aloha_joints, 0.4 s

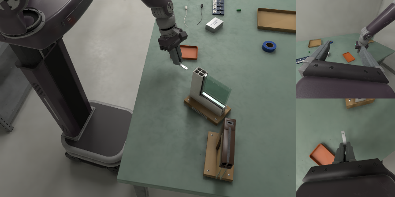R joints -42 54 58 32 140 -33 102, 470 72 58, 34 -17 -92, -45 -89 0, 9. L joints 91 39 52 113 -108 -78 150, 266 297 273, 94 -35 -7, -35 -92 -14, 94. Torso joints 901. Camera 608 -639 793, -21 55 -81, 95 30 -5
[1.586, 0.673, 0.902, 1.966, -1.888, -1.365, 2.617, 1.00, -0.728, 0.943, 1.018, 0.559, 2.448, -0.584, 1.775, 0.09, 0.901]

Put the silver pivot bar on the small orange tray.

[1.586, 0.673, 0.903, 1.967, -1.889, -1.364, 2.615, 1.00, -0.817, 1.088, 0.839, 0.539, 2.502, -0.551, 1.527, 0.00, 0.901]
